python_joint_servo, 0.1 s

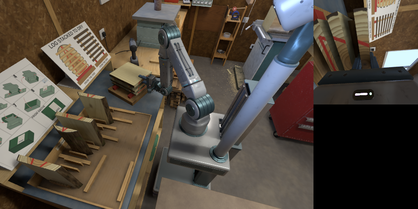R joints 47 49 -1 139 153 96 -92, 473 -303 158, 93 -36 -1, 0 -1 100, 22. Torso joints 599. Base. Camera 160 547 844, 14 -67 -73, -97 -23 2
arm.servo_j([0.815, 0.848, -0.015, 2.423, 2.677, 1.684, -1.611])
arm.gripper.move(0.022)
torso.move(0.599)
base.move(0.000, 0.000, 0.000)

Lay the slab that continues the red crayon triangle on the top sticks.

arm.servo_j([0.816, 0.877, -0.011, 2.405, 2.677, 1.717, -1.618])
arm.gripper.move(0.000)
